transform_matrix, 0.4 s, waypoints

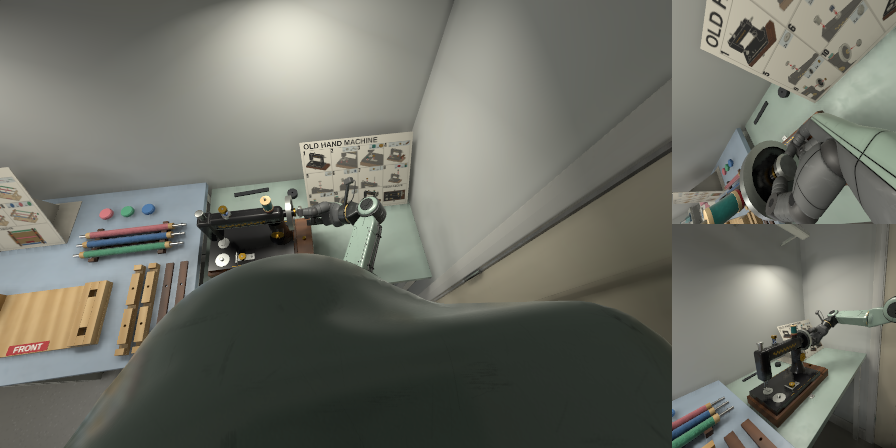R 556 -62 205, 23 97 0, 51 -12 -85, 19, tips 23 30 128, 23 82 130, 8 54 76, -14 51 68. Base. Camera 89 -23 982, 43 -17 -88, -36 -93 0
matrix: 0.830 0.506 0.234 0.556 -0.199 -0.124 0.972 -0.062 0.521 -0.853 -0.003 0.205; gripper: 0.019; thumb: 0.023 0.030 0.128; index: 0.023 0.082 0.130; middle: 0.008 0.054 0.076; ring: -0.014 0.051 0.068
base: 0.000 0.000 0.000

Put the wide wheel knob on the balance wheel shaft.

matrix: 0.969 -0.096 0.226 0.556 -0.225 0.023 0.974 -0.062 -0.099 -0.995 0.000 0.207; gripper: 0.004; thumb: 0.023 0.035 0.127; index: 0.024 0.075 0.129; ring: -0.014 0.052 0.068
